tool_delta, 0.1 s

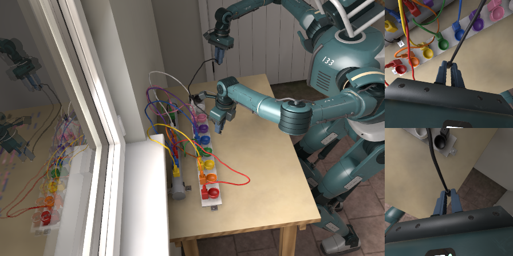R 3 1037 1595, -18 97 -14, -75 -4 67, 12. L -18 1037 1132, -21 97 8, 60 6 80, 12. Base. Camera 1182, -8 67 74, 99 11 0

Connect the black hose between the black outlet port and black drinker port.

R537505508503514513488 L544519509497514487488 B500500500
